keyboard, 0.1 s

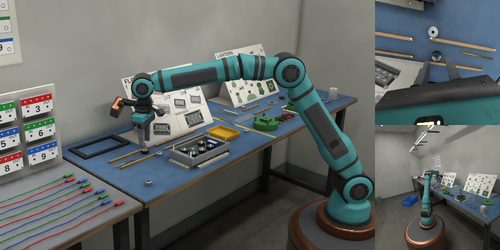R -166 673 1587, 0 100 0, -36 0 -93, 39. Base. Camera 730, 0 36 93, 100 -1 0

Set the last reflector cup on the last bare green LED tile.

> f3 e1
